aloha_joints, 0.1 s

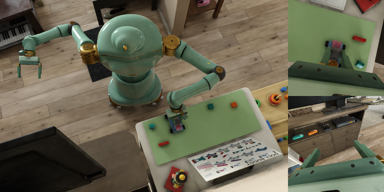R joints -47 17 93 107 -74 73 -86, 181 -641 155, 93 -12 -36, -9 -99 10, 110. L joints 109 53 -86 123 -147 110 46, 557 233 110, 41 9 -91, 22 -98 -1, 31. Torso joints 143. Base. Camera 937 5 1635, -35 3 -94, 11 99 -1
[1.909, 0.927, -1.505, 2.142, -2.571, 1.912, 0.805, 0.28, -0.827, 0.293, 1.614, 1.865, -1.286, 1.282, -1.497, 1.00, 0.143, 0.000, 0.000, 0.000]

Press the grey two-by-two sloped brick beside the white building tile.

[1.908, 0.923, -1.505, 2.129, -2.550, 1.914, 0.794, 0.00, -0.828, 0.294, 1.618, 1.867, -1.284, 1.282, -1.494, 1.00, 0.142, 0.000, 0.000, 0.000]
